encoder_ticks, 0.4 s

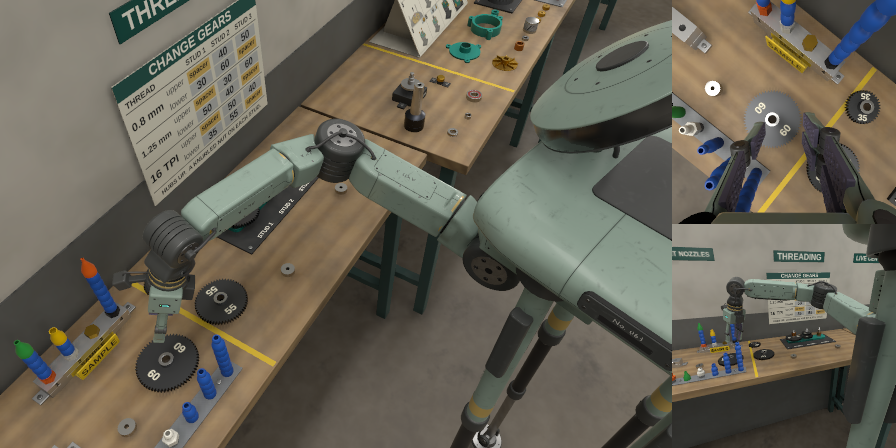R joints -12 105 -86 84 -88 83 43, 589 527 121, 18 25 -95, 82 -57 1, 47. Torso joints 618. Base. Camera -24 648 1015, 48 -44 -76, -68 -73 0
1910,3240,1074,3006,1045,2991,2534,47,618,0,0,2048

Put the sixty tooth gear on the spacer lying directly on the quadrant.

1875,3204,1038,3000,1010,2948,2530,47,618,0,0,2048
